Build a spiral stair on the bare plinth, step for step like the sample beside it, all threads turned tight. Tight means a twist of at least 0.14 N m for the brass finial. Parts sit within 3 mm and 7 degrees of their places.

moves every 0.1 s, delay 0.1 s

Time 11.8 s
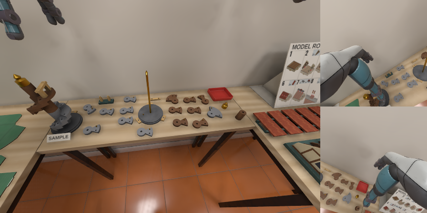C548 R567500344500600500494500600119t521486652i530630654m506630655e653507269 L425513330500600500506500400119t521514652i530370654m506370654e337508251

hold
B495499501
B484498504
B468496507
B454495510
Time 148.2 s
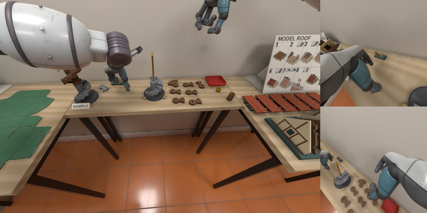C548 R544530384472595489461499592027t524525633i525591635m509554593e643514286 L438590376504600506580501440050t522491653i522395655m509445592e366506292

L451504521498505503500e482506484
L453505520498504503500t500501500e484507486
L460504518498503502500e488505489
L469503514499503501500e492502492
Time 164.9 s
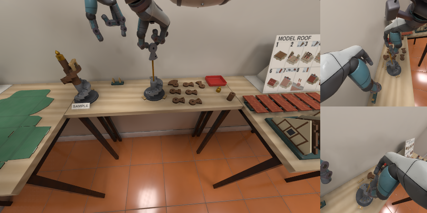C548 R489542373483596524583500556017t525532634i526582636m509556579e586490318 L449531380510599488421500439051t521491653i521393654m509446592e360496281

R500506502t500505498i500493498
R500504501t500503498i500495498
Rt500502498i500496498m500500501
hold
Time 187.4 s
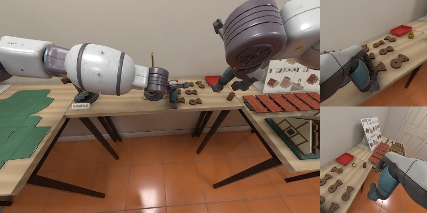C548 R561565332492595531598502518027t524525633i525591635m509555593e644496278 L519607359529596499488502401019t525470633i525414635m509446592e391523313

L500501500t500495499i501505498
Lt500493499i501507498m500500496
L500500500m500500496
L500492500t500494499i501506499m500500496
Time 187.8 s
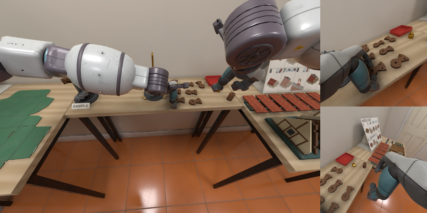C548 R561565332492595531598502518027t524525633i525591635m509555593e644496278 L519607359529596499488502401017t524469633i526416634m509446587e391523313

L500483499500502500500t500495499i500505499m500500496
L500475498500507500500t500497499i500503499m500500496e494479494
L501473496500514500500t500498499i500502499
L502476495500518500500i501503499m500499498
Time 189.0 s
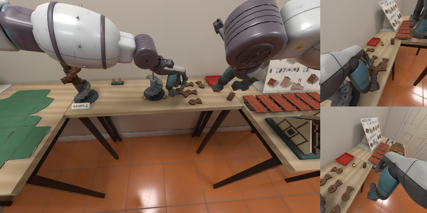C548 R561565332492595531598502518027t524525633i525591635m509555593e644496278 L520585353522596481430502429018t525468633i526416635m509444579e385507307

L503486495499520499500
L502486495499519499500
L502486495499519500500e503520506
L503486494499520500500e507515507
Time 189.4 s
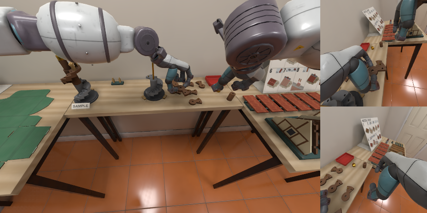C548 R561565332492595531598502518027t524525633i525591635m509555593e644496278 L521579351516596475413502451018t525468633i526416635m509444579e385515308

L504486494499520500500e510513508
L503486495499519500500e512514509
L502486495499519500500
R500500500 L502486495499519500500
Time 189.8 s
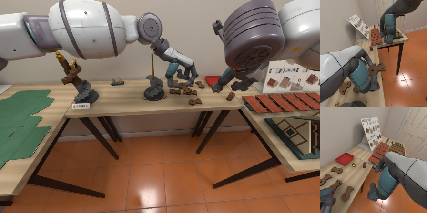C548 R561566332492595531598502518027t524525633i525591635m509555593e644496278 L522573348508596472402502478018t525468633i526416635m509444579e390521312

L502486496500519500500
L501487497500519501500e519505510
L501488498499520501500e521503510
L499488499499520501500e522502510
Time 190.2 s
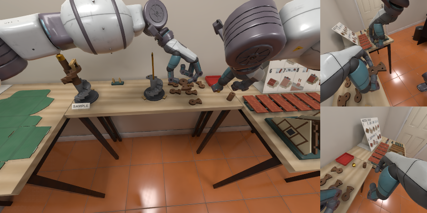C548 R561565332492595531598502518027t524525633i525591635m509555593e644496278 L522567347500596471400502506018t525468633i526416635m509444579e397523316

L499488500499519501500e522500509
L497489500499519501500e523499509
L497489501499519501500e524500509
L496489503500519501500e524497508
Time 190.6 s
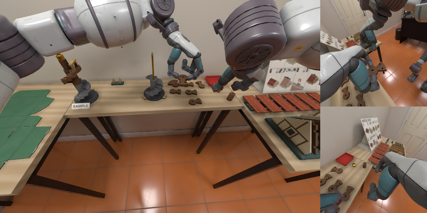C548 R561565332492595531598502518027t524525633i525591635m509555593e644496278 L520562347492596471406502534018t525468633i526416635m509444579e406524319

L495490504500519501500
L494490505500519501500
L494492505500520502500
L493491507500520502500e526494506
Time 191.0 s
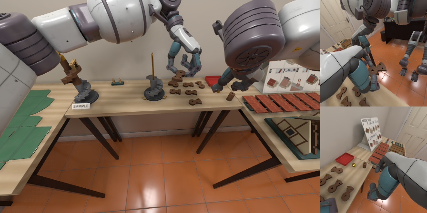C548 R561566333492595531598502518027t524525633i525591635m509555593e644497278 L517558349485596475419502559018t525468633i526416635m509444579e415524322

L492492507500519502500e524493505
L490492508500519501500e523494505
L489492509500519501500e522495504
L489493510500519502500e522494503
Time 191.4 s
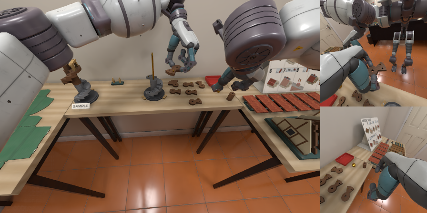C548 R561565332492595531598502518027t524525633i525591635m509555593e644496278 L513554352479596480439503579018t525468633i526416635m509444579e424521324

L489493511500519502500e522487502
L489494511500520502500e521474499
Re499499500 L489493510501520502500e520452494
L488493510501519502500e522438488
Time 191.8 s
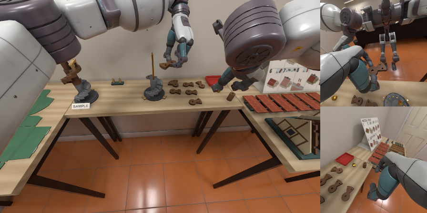C548 R561566332492595531598502518027t524525633i525591635m509555593e644496278 L508552357474596487464503593018t525468633i526416635m509444579e432511323

L487492510501519501500e527434484
L487491511501519501500e532438481
L488492511501519501500e536445479
L488492511501519501500e537453479
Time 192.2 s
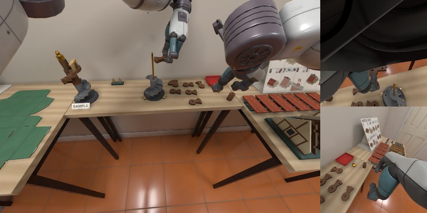C548 R561566332492595531598502518027t524525633i525591635m509555593e644496278 L503548362471595495490503599018t525468633i526416635m509444579e445486316

L487492511501519501500e533462480
L487492511502520501500e527470482
L487493511502520501500e520478486
L487493511501520501500e512484489
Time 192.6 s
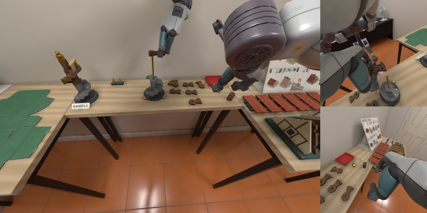C548 R561565332492595531598502518027t524525633i525591635m509555593e643496278 L497545367471596504518502598018t525468633i526416635m509444579e455473309

L487493511501519501500e505488492
L487494510501519501500
L488494510501519501500
L490497509501516501500e489499501
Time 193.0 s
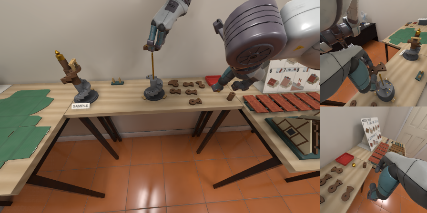C548 R561565332492595531598502518027t524525633i525591635m509555593e644496278 L492542372473595512545501590018t525468633i526416635m509444579e455469306

L492501507501513501500e487502503
L494505505500509501500t501494499i500506498e488505504
L497506503500505500500t501495499i500505498e491506504
L499505501
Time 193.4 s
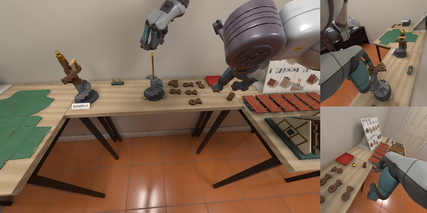C548 R561566332492595531598502518027t524525633i525591635m509555593e644496278 L489543374474595516557502582018t525468633i525416635m509444579e450471308

L500503500501501500500t501497499i500503499
L500501500m500500501
Lm500501502
hold
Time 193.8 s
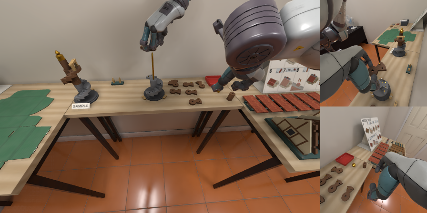C548 R561565332492595531598502518027t524525633i525591635m509555593e644496278 L489544374475595517557501582018t525469633i525415635m509445580e450471308

hold
L500503500502499500500
L500506500503498500500e493505503
L500510500503498500500e488512508
L499516500e485518511
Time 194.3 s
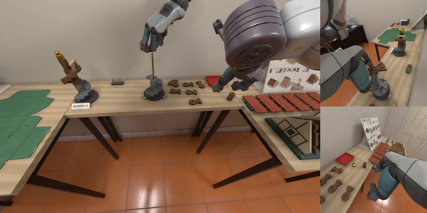C548 R561565332492595531598503518027t524525633i525591635m509555593e643496278 L489545374474595519556498583018t525469633i525415635m509445581e447473309

L499525500e486522512
L500534500e492523512
L500539500e497520510
L500541500e499519509
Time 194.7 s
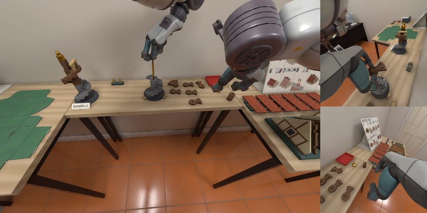C548 R561566332492595531598502518027t524525633i525591635m509555593e644496278 L489557374474595520555498583018t525469633i525415635m509445581e444482314

L500541500e499520509
L500540500m500500501e501518508
L500535500t499497499
L500528500
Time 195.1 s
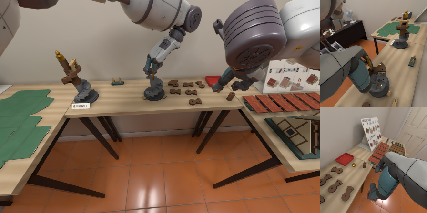C548 R561565332492595531598502518027t524525633i525591635m509555593e644496278 L489574375474595520555498583017t526468633i525416635m509445581e444490318

L500519500i500503499m500500499
L500512499t500497499i501504499e496511504
L500506499t500496499m500499498e493510503
L500506500i501505498m500499498e493511503
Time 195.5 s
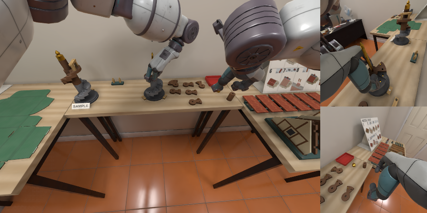C548 R561566332492595531598502518027t524525633i525591635m509555593e644496278 L489580375474594520555497583017t526468632i526416635m509445581e442494319

Lt498495499i500506498e497509503
Lt498494499
Li501507498
hold
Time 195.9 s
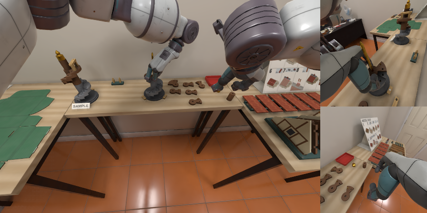C548 R561565332492595531598502518027t524525633i525591635m509555593e644496278 L489580375474595520555497583017t526467632i526416634m509444579e441496320

Lt499496500i501505499
L499503500t499499500i500502500
L499502500t500501500i500499500
hold
Lt500502500i500499500
L500501500500500500500i500499500
Lt500504501i500497500
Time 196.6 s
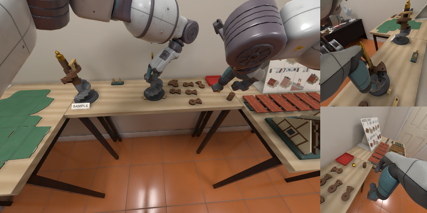C548 R561565332492595531598502518027t524525633i525591635m509555593e644496278 L489581374474595520555498583019t527469632i526414635m509444579e441496320

Lt500505501i499495500
Lt500504500i499497500
Lt499502500i499498500m500501506
Lt498500500m500502509
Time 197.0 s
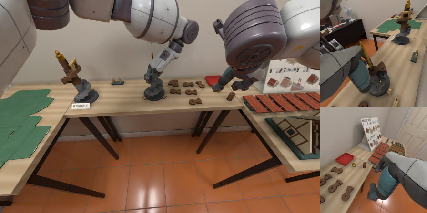C548 R561565332492595531598502518027t524525633i525591635m509555593e644496278 L489581374474595520555497583026t527474632i525410635m509444579e441496320

Lt498500501m500502509
Lm500500507
Lm500499505
hold
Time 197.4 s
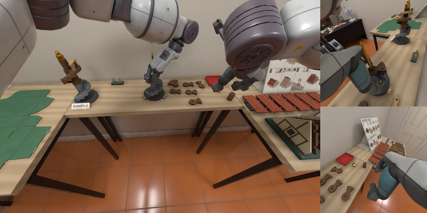C548 R561565332492595531598502518027t524525633i525591635m509555593e644496278 L489581374474595520555497583026t525474633i525410635m509446590e441496320

L500500500499501501500m500500502
L500500500497502502500
L500500501496504504500
L500500501495506505500
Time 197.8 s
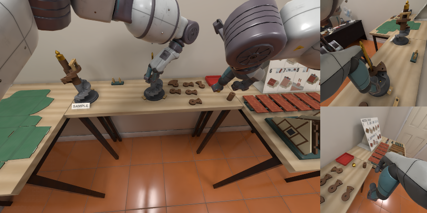C548 R561565332492595531598502518027t524525633i525591635m509555593e644496278 L489581375473595518557501582026t525474633i525410635m509446593e443497320

L500500500494506505500
L500499500495505504500
L500500501497504503500
Le508496499
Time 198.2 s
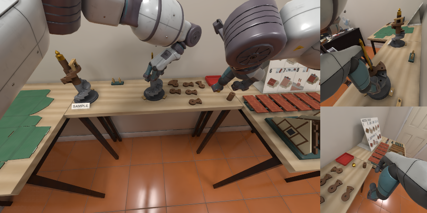C548 R561565332492595531598502518027t524525633i525591635m509555593e644496278 L489580375468594513563510577026t525474633i525410635m509446593e447498321

L500500500500501502500
L500499500500501501500
hold
hold
